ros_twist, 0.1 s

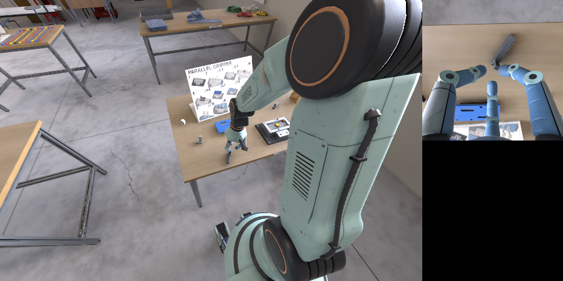R 371 -38 71, 0 1 -100, 53 85 1, 23, tips 0 -20 147, 17 10 147, -17 9 146. Base. Camera 41 187 658, 55 -19 -81, -32 -95 0

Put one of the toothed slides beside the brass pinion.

twist: {linear: {x: 0.001, y: 0.000, z: -0.009}, angular: {x: 0.00, y: 0.00, z: 0.00}}
gripper: {position: 0.024}
thumb: {thumb_x: 0.000, thumb_y: 0.000, thumb_z: 0.000}
index: {index_x: 0.000, index_y: 0.000, index_z: 0.000}
middle: {middle_x: 0.000, middle_y: 0.000, middle_z: 0.000}
cmd_vel: {linear: {x: 0.000, y: 0.000}, angular: {z: 0.00}}
